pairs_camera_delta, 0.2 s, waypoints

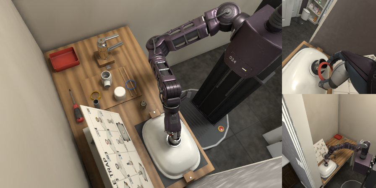R 133 149 887, -5 46 89, 20 88 -44, 53, tips 13 6 104, 20 72 106, 5 71 105, -8 34 53, -18 33 48. Camera 1021, 6 -44 -90

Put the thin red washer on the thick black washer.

position x=+15 y=+26 z=-2 rotation rx=-0.1 ry=-2.2 rz=-4.1 grip=-15 thumb thumb_x=+0 thumb_y=+3 thumb_z=+0 index index_x=+0 index_y=-1 index_z=+0 middle middle_x=+0 middle_y=-2 middle_z=+0 ring ring_x=+0 ring_y=+0 ring_z=+0 little little_x=+0 little_y=+0 little_z=+0
